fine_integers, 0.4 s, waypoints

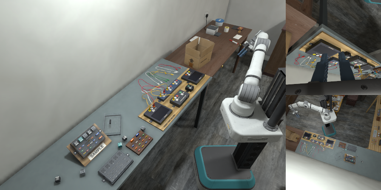R -130 -627 264, 60 12 -79, -21 98 0, 18. Base. Camera 707 979 1279, 3 -73 -68, -100 -1 -4
-13031,-62658,26359,-2600,24706,854,1847,0,0,0

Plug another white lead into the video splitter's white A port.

-13011,-62693,26365,-2591,24676,898,1847,1796,-11,-19
